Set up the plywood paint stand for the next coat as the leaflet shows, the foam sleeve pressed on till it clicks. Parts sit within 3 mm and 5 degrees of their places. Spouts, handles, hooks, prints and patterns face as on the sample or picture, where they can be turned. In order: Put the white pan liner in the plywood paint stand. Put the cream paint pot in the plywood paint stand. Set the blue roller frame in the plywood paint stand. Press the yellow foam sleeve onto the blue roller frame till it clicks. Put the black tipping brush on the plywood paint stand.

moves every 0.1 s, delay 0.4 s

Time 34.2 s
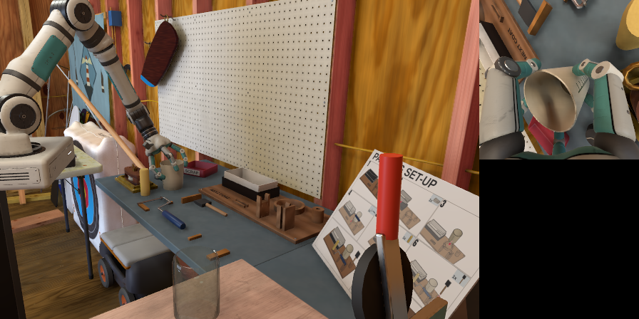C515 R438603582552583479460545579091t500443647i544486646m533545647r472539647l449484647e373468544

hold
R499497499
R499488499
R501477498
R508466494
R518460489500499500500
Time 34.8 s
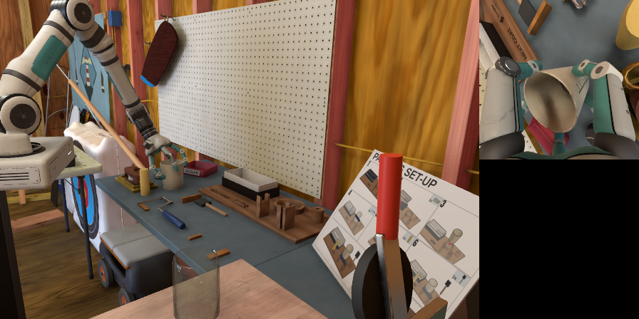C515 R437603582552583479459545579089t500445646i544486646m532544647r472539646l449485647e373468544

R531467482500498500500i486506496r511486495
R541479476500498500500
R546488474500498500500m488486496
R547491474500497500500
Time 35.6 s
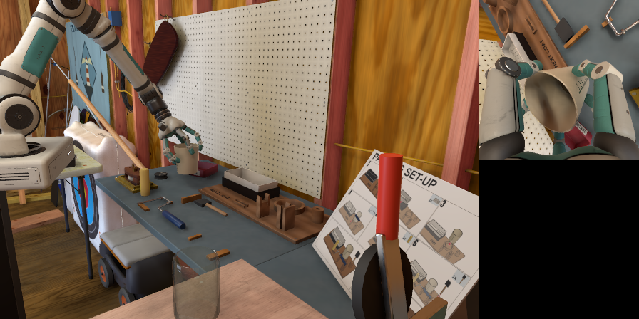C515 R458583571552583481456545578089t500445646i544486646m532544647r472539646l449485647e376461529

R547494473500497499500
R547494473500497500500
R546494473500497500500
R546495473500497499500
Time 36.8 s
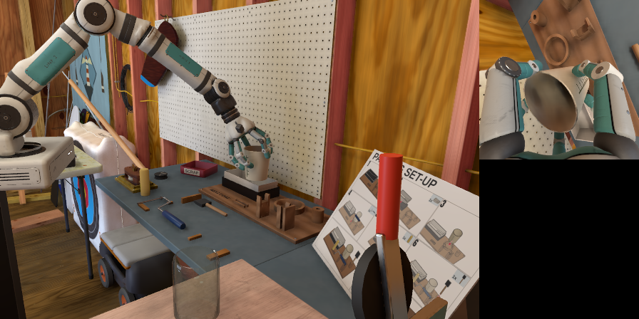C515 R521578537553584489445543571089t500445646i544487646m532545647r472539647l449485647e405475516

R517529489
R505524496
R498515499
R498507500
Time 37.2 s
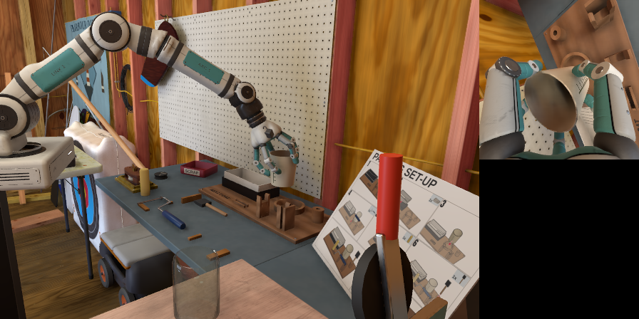C515 R539582527553584492442543570089t500445646i544487646m532545647r472539647l450485647e417488513

hold
hold
Ri487507496r512487495l516505496
hold
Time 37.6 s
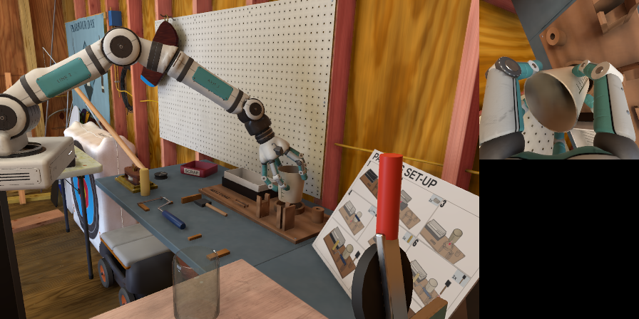C515 R542592525553584492442543569089t500445646i544487646m532545647r472539647l450485647e420492512

R498500499
R498504499
R498508499
R499510499
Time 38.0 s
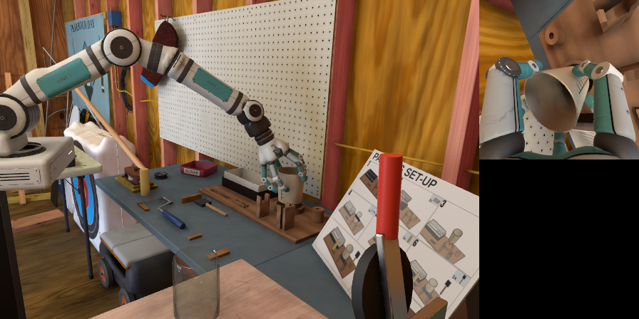C515 R542592525553584492442543569089t500445646i544487646m532545647r473539646l450485646e420493513

R499510499501499500500
R499510499
R499510499
R499506500
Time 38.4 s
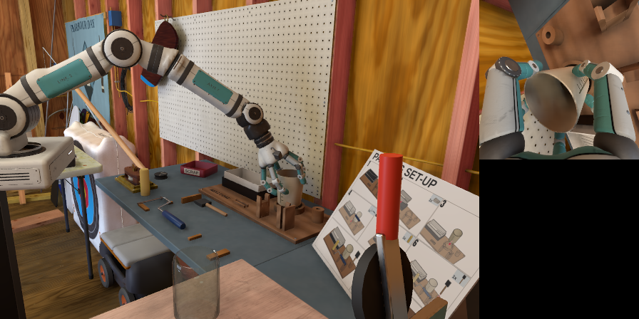C515 R542595525553584492442543569089t500445646i544487646m532545647r473539646l450485646e420494513

hold
R499499499i487508496m487486496r511487496l516504497
hold
hold
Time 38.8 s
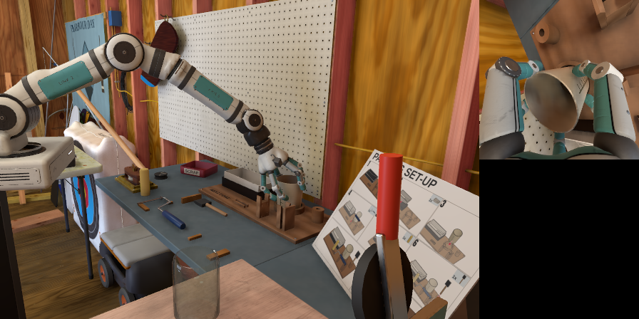C515 R542600525553585493441543569089t500445646i544487646m532545647r473539646l450485646e422496513

R500499498
Rt500506500i490505498m490489498r509490497l512503498
Rt500502500i497502500m497496500r503497500l504501500
Rt500499500i501500500m501500500r500501500l499500500
hold
Rt500499500i501500500m500501500r500500499
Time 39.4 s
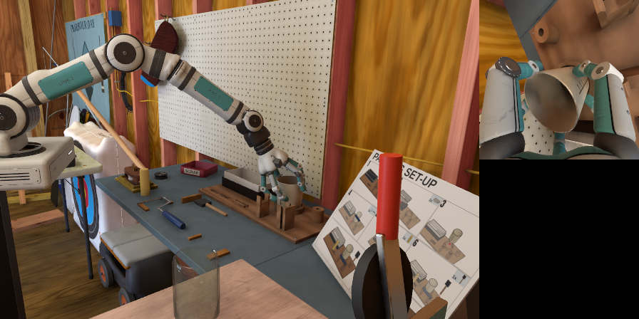C515 R542600525553584493441543569091t500445646i545487646m533546647r472540647l449485646e422496513

Rt500499500i501500500m500501500l500499500
Rt500497500i503499500m501502500r499502500l498499500
Rt500493500i509497500m504505500r495507500l494497500
Rt500490500i514494500m506508500r490513500l490495500
Rt500489500i516494500m507509500r490512500l489495500
Rt500494501m504505500l493497500
Rt500498501m501501500
Rt500501500i502499500l499499500
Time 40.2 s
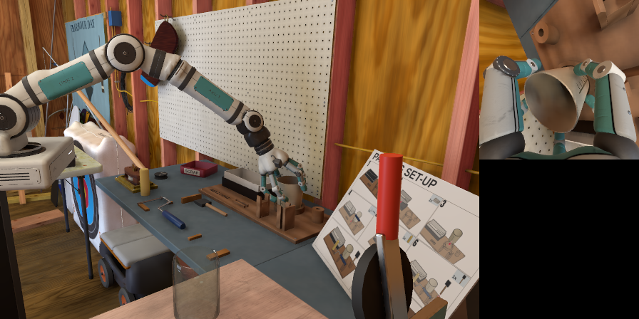C515 R542600525553584493441543569101t500439646i550485646m535550647r469545647l444484646e422496513

Ri501499500
R499497499
R496488499
R493476500
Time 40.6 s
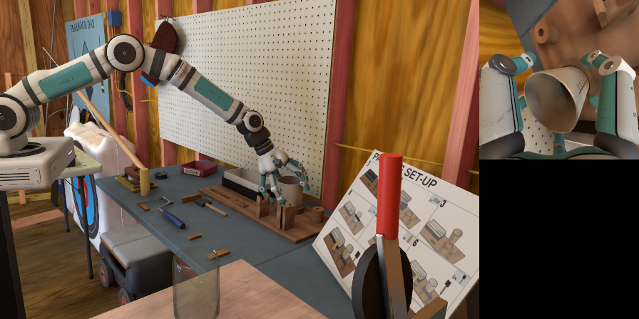C515 R542600525553584493441543569120t500432647i564480647m540555647r460555647l436480647e422496513

R488461501
R485453501
R487458501
R491471500
R495485500
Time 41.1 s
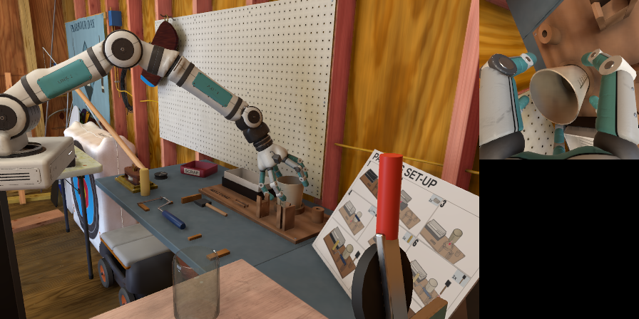C515 R540593525553584493441543569119t500432646i564479647m540555647r460555647l436479647e417489512

hold
hold
hold
hold
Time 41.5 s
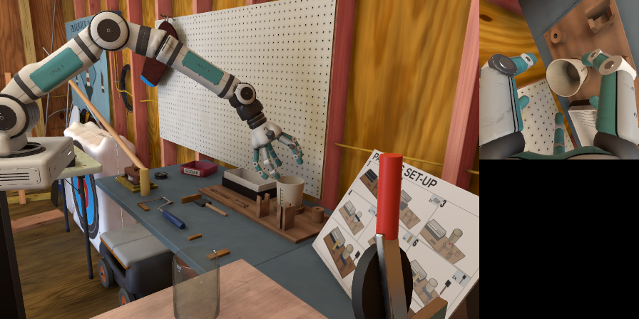C515 R536577526553584493441543569120t500432646i564479647m540555647r460555647l436479647e411481512

Rt500497501i507498500m502502500r498503501l493498500
Rt500489502i522493498m506508501r494509502l478493498
Rt500482501i535489492m509512501r490514501l465489492
Rt500482499i537488486m511515499r489514499l463488486
Rt500490499i528491486l472491486
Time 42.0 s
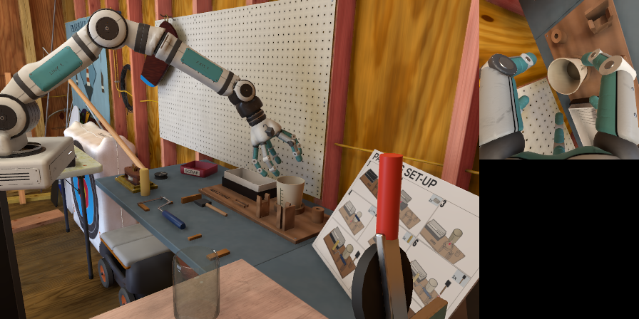C515 R536577526553584493441543569121t500432647i565479647m540555647r460555647l435479647e411481512

Rt500494499i517494488r496505499l483494488
hold
Rt500499500m501501500
R498499498501501500500t500503500m499498500r501499500
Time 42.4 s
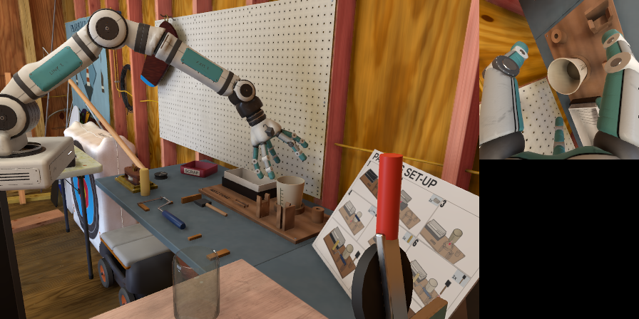C515 R536577526553584493441543569158t500412647i604466636m551570647r448571647l396466636e411481512

R493499497504503499500t500507500m497495500r504495500
R487499495508505499500t500509500m494492500r505493500
R481500493512507499500t500510500m494492500r506492500
R477501491515508500500t500509500m494492500r506492500
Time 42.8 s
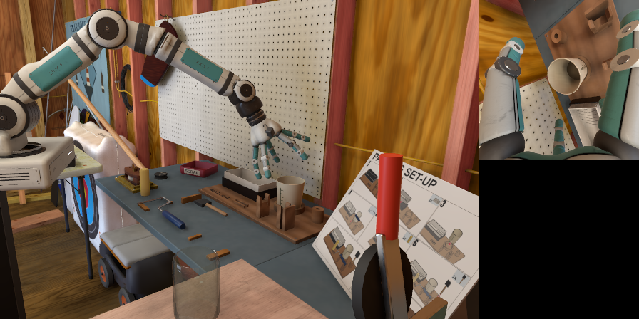C515 R535577526553585493441542569158t500410647i612463629m553572647r447573647l388463629e411481512

R475501491517509500500t500507500m494492500r506491500
R475501491517509501500t500506500m493491500r506491500
R475501491517509502500t500505500m493491500r506491500
R475501491517509502500t500506500m493491500r507491500
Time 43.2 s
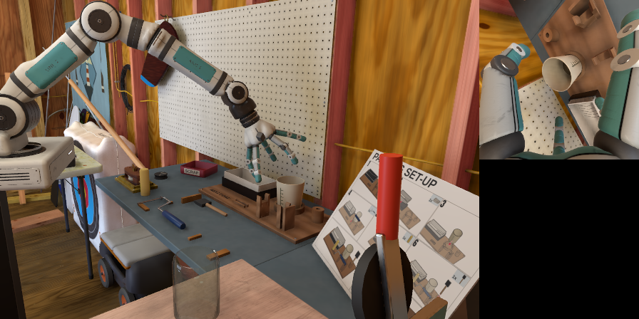C515 R528578524554584502449530581140t500422647i613463629m545562647r454563647l387463629e406475508

R474501492517509502500t500507500m493491500r507491500
R474502492517509503500t500508500m493490500r507491500
R474502492517509504500t500508500m493490500r507491500
R473502491516510504500t500508500m493490500r507491500
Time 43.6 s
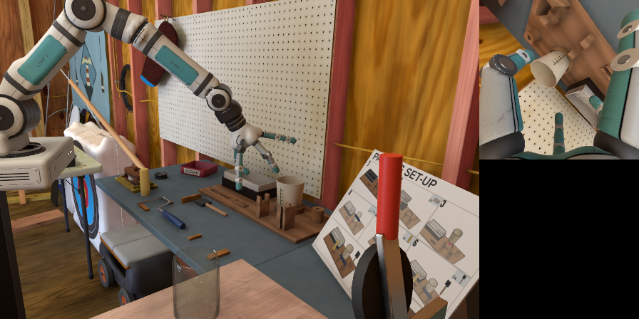C515 R517578521554583516461507592118t500430647i613463629m538552647r461553647l387463629e400469503

R472504491515510505500t500508500m493490500r507491500
R471505491515511507500t500508500m493490500r507490500
R471505491514512508500t500509500m493490500r507490500
R470506491513512509500t500510500m493490500r507490500
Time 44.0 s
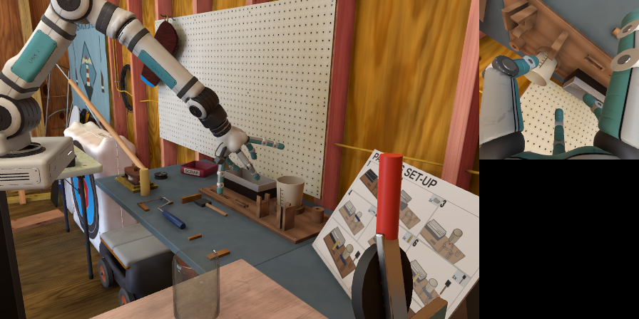C515 R506580518553580528475483595093t500439647i613463629m530541647r469542647l387463629e394464499

R470508491511512510500t500511500m493490500r507490500
R469509491509512511500t500511500m497495500r507490500
R469509491507513511500t500511499m497495499r504495499
R469510491506514512500t500511499r503496499
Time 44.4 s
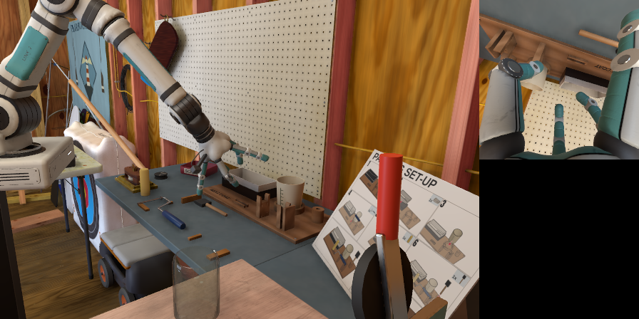C515 R494582514550579536495461592068t500450647i613463629m522530647r477531647l387463629e389461495

R469511491504514512500t500512500m498497500
R470512491502514512500t500501500m499499500
R471512491501514513500t500503498i498501502m496495498r503495498l502501502
R471512492500514513500t500502500i501500500m499500500r500499500l499500500
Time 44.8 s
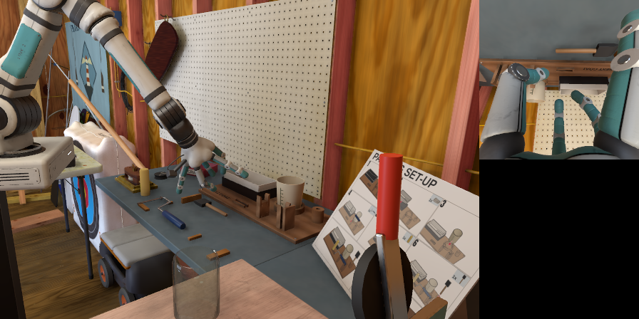C515 R480587511544582536521452585047t500463647i613463629m517523646r483523647l387463629e385459494

R470512492499515512500t500504500
R470512492498516511500m501502501r499502501
R471513492498516511500m500499500r501500500
R472514492498515511500t500504498i499500501m497496498r503497498l503501503
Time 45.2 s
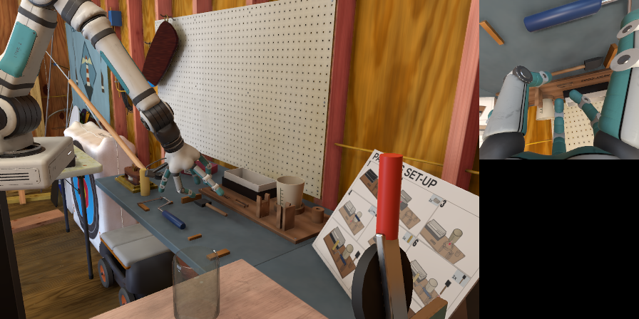C515 R467592507535589529547456577038t500469646i612464630m515520646r485520646l388464630e382457494

R478514494498512508500t500500501i501500499m501500500r500501500l501500500
R486512496499508505500t500503499i500500499m499498499r501498499l501500501
R492509498500504503500t500505498i498501502m498497499r502497499l504501504
R497505498t500501500i503499497m501502501r499502501l499500499
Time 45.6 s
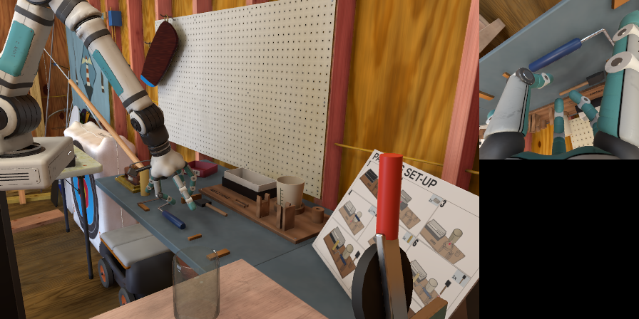C515 R454599503525595520570468564037t500472646i612464630m515520646r485521646l387463629e380456495

R499502499i503499497
Rt500497502
Ri503499497
hold
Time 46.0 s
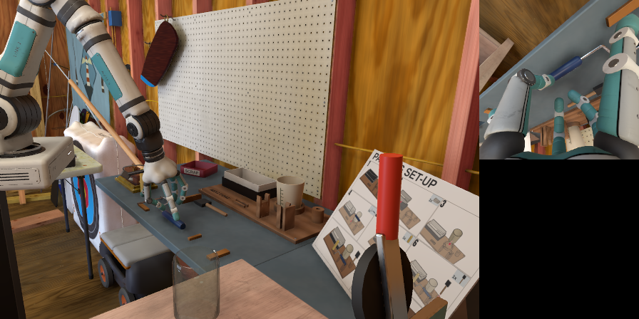C515 R451603502522596517576472559030t500476645i609465633m514518645r487519645l390464632e381457495

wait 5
R500505502
R501511503499500500500
R502519503
R503523503t500502500i501499499m499499500r500499500
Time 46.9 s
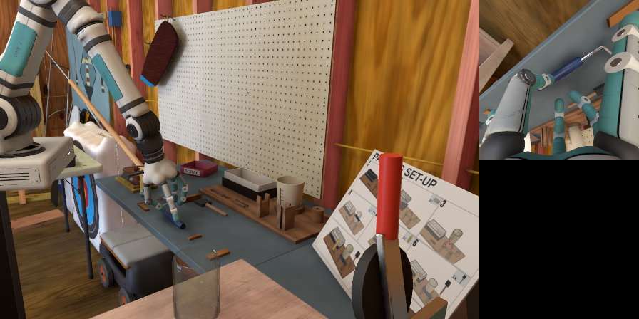C515 R451603502522596517576472559037t500473647i612464630m516521647r485522646l388464629e382457495

R501520501t500502499m499499499
R500513500500500500500t500507497i499500500m496495498r503495498l503501503
Rt500501500i501500499m499499500r501498500l499500500
R499501500t500503499i500500499m498497499r502497499l501500501
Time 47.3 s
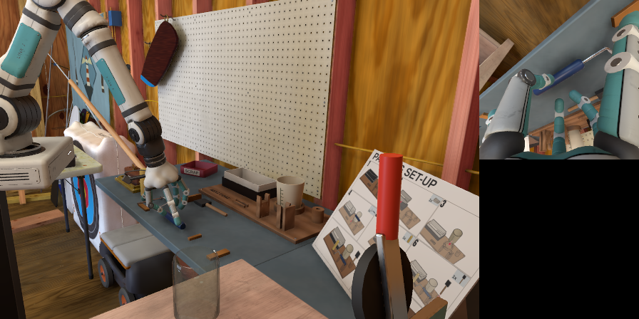C515 R452609503522596516576473559037t500473647i612464630m516521647r485522646l388464629e389461496

Rt500497502i502500498m501501501r499501501l499499499
Rt500502499i501500500m499498499r501498499l501500500
R500499499t500510495i498501502m495492496r506492496l504501503
Rt500501501i501500500m499499501r501499501l499500499
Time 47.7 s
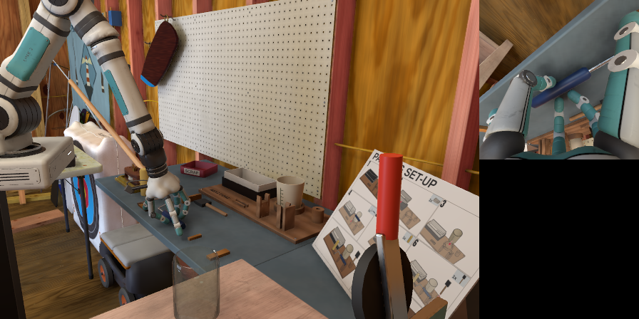C515 R452614504522596516576473559030t500477645i611464630m513519646r486519646l388464630e392463496

Rt500502502m498498502r502498502
Rt500500501i501500500m500499500r500499500l498500499
Rt500514492i495501504m492489493r508489493l503501503
Rt500523485i494502505m487482487r513482487l506502505
